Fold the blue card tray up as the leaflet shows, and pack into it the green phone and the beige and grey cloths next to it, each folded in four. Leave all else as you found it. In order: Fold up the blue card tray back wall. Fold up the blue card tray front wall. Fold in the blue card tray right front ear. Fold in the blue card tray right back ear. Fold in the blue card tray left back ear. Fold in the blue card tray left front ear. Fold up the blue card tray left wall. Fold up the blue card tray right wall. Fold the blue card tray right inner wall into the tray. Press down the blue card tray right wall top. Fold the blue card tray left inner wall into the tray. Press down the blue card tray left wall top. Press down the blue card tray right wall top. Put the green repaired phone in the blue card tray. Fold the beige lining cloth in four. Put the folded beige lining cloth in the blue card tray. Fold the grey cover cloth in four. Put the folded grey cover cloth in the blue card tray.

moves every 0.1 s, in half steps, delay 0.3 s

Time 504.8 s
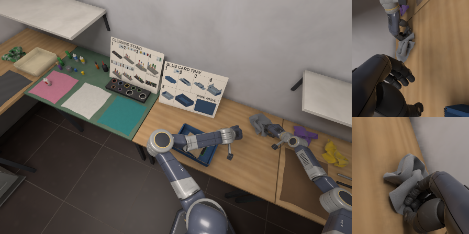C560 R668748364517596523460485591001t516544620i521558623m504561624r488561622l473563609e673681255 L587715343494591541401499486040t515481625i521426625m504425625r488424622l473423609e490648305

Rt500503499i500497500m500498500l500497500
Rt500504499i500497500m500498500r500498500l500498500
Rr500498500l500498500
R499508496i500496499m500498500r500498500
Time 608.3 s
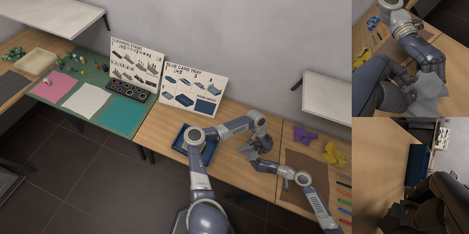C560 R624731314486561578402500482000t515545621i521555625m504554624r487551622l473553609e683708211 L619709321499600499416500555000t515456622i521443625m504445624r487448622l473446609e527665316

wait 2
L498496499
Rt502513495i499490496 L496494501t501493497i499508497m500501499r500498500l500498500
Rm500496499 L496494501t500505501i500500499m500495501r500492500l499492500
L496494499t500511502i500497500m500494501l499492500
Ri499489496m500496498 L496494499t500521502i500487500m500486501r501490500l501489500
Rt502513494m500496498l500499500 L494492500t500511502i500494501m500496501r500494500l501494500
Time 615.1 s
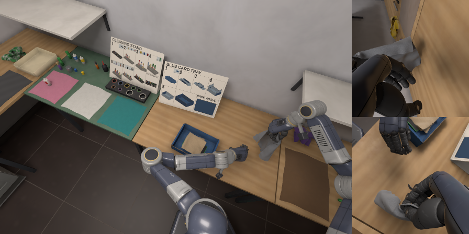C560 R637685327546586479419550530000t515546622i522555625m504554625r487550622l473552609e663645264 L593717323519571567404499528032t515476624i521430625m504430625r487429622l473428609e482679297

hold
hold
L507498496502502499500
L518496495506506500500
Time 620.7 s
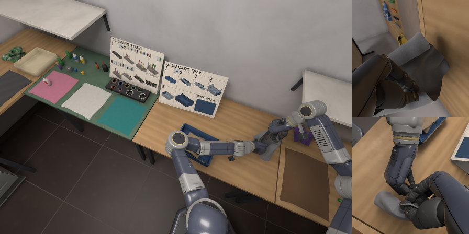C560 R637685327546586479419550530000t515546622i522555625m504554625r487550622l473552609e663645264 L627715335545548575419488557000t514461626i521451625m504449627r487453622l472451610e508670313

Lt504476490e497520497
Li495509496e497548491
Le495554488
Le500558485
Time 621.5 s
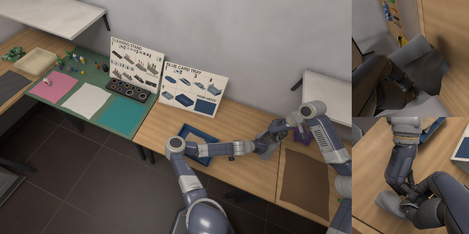C560 R637685327546586479419550530000t515546622i522555625m504554625r487550622l473552609e663645264 L627715335545548575419488557000t512457624i520453624m504448626r487453622l472451610e506681310

R502500492499492502500 L484498504501500502500e490508493
R502498486501486502500 L471496506499502504500
R503498482502478501500 L462496507499502504500
R506498481502474501500 L460496509501504504500
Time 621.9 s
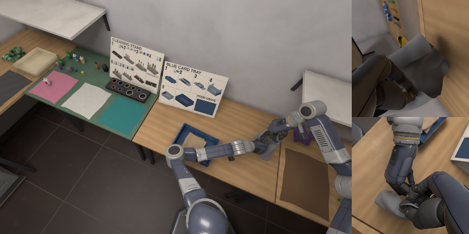C560 R637685327546586480418550528000t515546622i522555625m504554625r487550622l473552609e663645264 L626715336545548575419487557000t509457624i518452625m503447627r487453622l472451610e506693305

R506498481501472502500 L460496507500504506500
R506498481503470503500 L467494505498506512500t508477491
R503498482503470503500 L475492501497510516500
R504498480501470502500e514500488 L480488498497510518500
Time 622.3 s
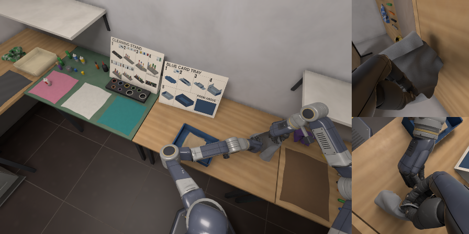C560 R638685324548587487415549517000t515546622i522555625m504554625r487550622l473552609e666646262 L619715338545549574420485559000t509457624i518453624m503447627r487453622l472451610e500690304

R504498480501470502500e514500488 L482482497499510518500
R504498480503470503500e517502486 L483476493499512518500
R502500480503470503500 L484474489497512518500
R503502478502470501500 L485474487497512518500
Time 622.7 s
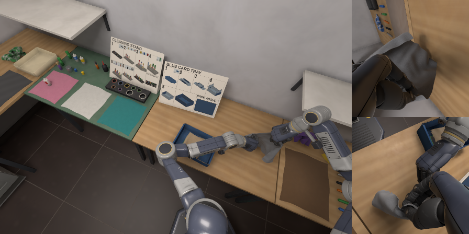C560 R639685321547588502412547494000t515546622i522555625m504554625r487550622l472554610e671646259 L612713338544556570428476565000t509457624i518453624m503446627r487451623l472451610e497680307

R501502475502470501500 L487474488499510516500
R501502475501470502500 L486476485498512520500
R499500475501472502500 L483476480497514524500
R500500473503474503500 L484474478497516524500e517450512
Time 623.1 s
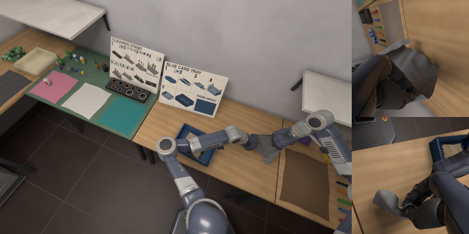C560 R639686318545589513414546477000t515546622i522555625m504554625r487550622l473552610e673647257 L609708336543562566436469571000t508457624i518454624m503446627r487453622l472451610e498674308

R499502470501474502500e519494479 L482472476497516524500e521450513
R500500466501476502500e517480478 L481472473498516527500
R498498464501476502500e520490475 L481474467498516527500
R499500462501474502500e519500479 L479474465496516526500
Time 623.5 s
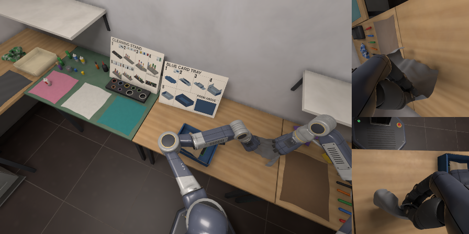C560 R639686313539589524420546460000t515546622i522555625m504554625r487550622l473552609e677649254 L605703332539570560450461577000t508457624i518454624m503446628r487453622l472451610e500664311

R498502460501474502500e517494478 L480476463496516526500
R496504459501480502500e516484474 L480478463496516526500
R492506458499488502500e516490476 L479480458495514524500
R489504453498492501500e515498479 L476482455494514521500
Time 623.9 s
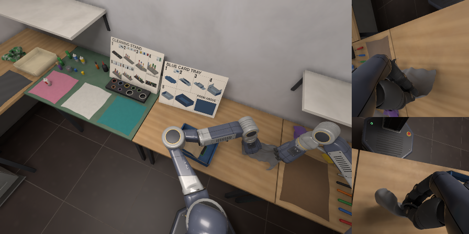C560 R638686305531589533430545444000t515546621i522555625m504554625r487550622l473552609e683646247 L599697325530579554471454584000t508457624i518455624m503446628r487453622l472451610e506653312

R486504450498494501500e514504481 L475482451494514521500
R483502447498494501500e514506481 L474482446495512524500
R481502444497494503500e512504483 L475484444495512524500
R483504445495494503500 L477486445494512519500
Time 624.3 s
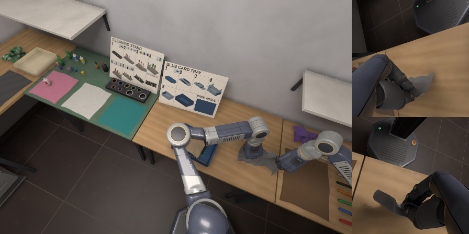C560 R636688295526590536436544437000t515546621i522555625m504554625r487550622l473552609e687645241 L594693315521585547490454588000t508457624i518456623m503445628r487453622l472451610e510646312

R484504449 L480486450495510517500
R487502461498496501500 L483490459495508515500
R492502472 L488494471497506510500
R494500484 L494498484498502506500
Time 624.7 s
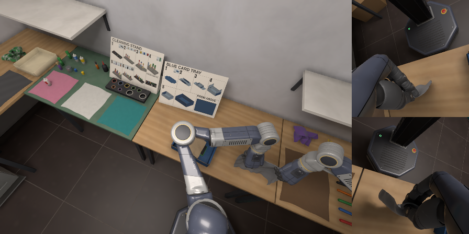C560 R633689284524591535438541433000t515546621i522555625m504554625r487550622l473552609e689646237 L589690303512590543505457590000t508457624i518456623m503445628r487453622l472451610e514642312

L498500493
L499500498500500500500
hold
hold
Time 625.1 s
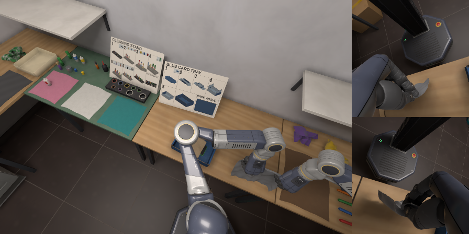C560 R631689279523591534439541432000t515546621i522555625m504554625r487550622l473552609e690646236 L587689298507591541511459590000t508457624i518457623m503445628r487453622l472451610e516641313

R499500498
hold
R498500499
hold
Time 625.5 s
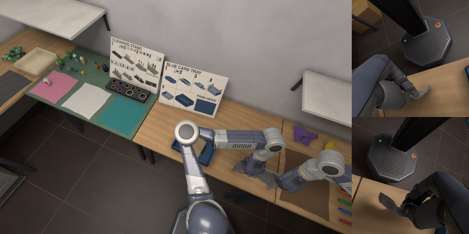C560 R631689279523591534439541432000t515546621i522555625m504554625r487550622l473552609e690646236 L586689298507591541511459590000t508457624i518457623m503445628r487453622l472451610e516641312

hold
hold
hold
hold
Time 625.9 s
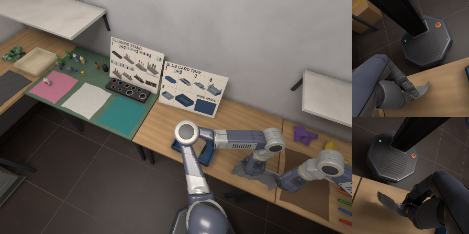C560 R631689279523591534439541432000t515546621i522555625m504554625r487550622l473552609e690646236 L587689298507591541511459590000t508457624i518457623m503445628r487453622l472451610e516641313

hold
hold
hold
hold
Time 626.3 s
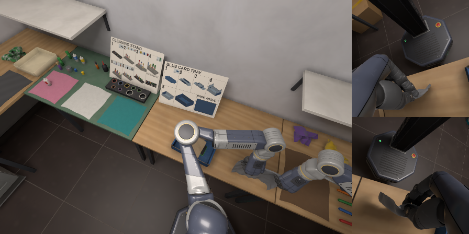C560 R631689279523591534439541432000t515546621i522555625m504554625r487550622l473552609e690646236 L587689298507591541511459590000t508457624i518457623m503445628r487453622l472451610e516641313

hold
hold
hold
hold
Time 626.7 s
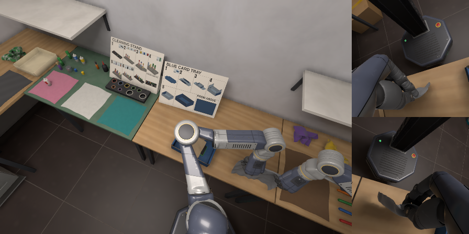C560 R631689279523591534439541432000t515546621i522555625m504554625r487550622l473552609e690646236 L587689298507591541511459590000t508457624i518457623m503445628r487453622l472451610e516641313

hold
hold
hold
hold
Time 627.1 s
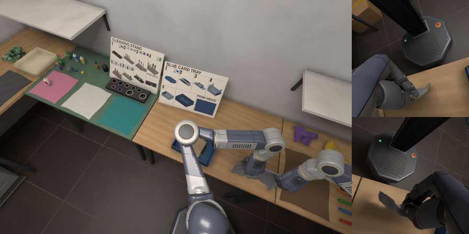C560 R631689279523591534439541432000t515546621i522555625m504554625r487550622l473552609e690646236 L587689298507591541511459590000t508457624i518457623m503445628r487453622l472451610e516641313

hold
hold
hold
hold
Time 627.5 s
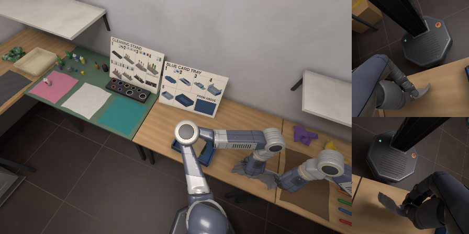C560 R631689279523591534439541432000t515546621i522555625m504554625r487550622l473552609e690646236 L587689298507591541511459590000t508457624i518457623m503445628r487453622l472451610e516641313

R499504502 L499502502e501494498
R503510505 L502506507
R507516511502500499500e500502500 L505510512502500499500
R509518517 L507514519
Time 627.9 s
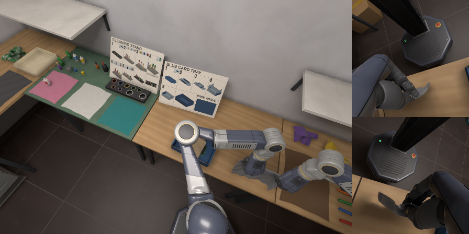C560 R631689279523591534439541432000t515546621i522555625m504554625r487550622l473552609e690646236 L587689298507591541511459590000t508457624i518457623m503445628r487453622l472451610e516641313

R512518522504498499500 L510514524502500499500
R513518527504498499500 L511512526504502499500
R514516529502500499500 L512512531
R515514532505500497500 L513510533502500499500
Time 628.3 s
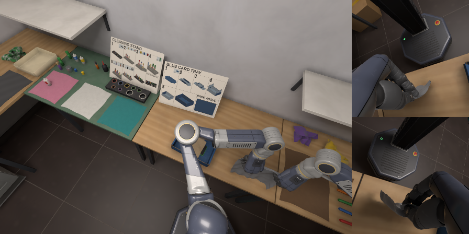C560 R633693282523591535439542433000t515546621i522555625m504554625r487550622l473552609e690648236 L588692302508591542511458590000t508457624i518457623m503445628r487453622l472451610e517642313

R515514532e496504507 L513510533505500497500e510504503
R514514529502500499500e495502509 L513510533505500497500e510500501
R514512531504500499500e495508511 L513512533505500497500
R514512531505500497500e495508511 L514514531
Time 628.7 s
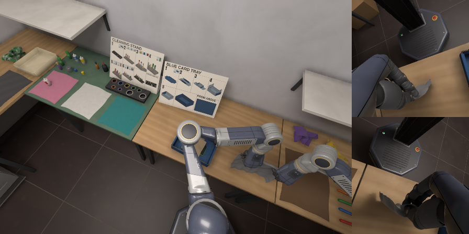C560 R636697290524589538440545434000t515547621i522555625m504554625r487550622l473552609e690650238 L591694309509590544511456589000t508457624i518457623m503445628r487453622l472451610e519644314

R514512531e495506511 L514514531502500499500
R514512531504500499500e492506514 L512514531504500499500
R514516531505500497500e495510511 L512516529505502497500
R512518529505498497500e495512511 L514516529505502497500
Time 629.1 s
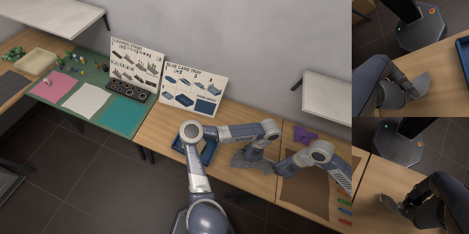C560 R640700297525588540440547435000t515547621i522555625m504554625r487550622l473552609e688651240 L594697317510588546511453588000t508457624i518457623m503445628r487453622l472451610e521645314

R513518527505498497500e495510509 L512516531505500497500
R515520527505500497500e495510509 L510518530505500497500
R512522529505500497500e495512509 L510520528505500497500
R510520528504500499500e492508512 L513522527505500497500
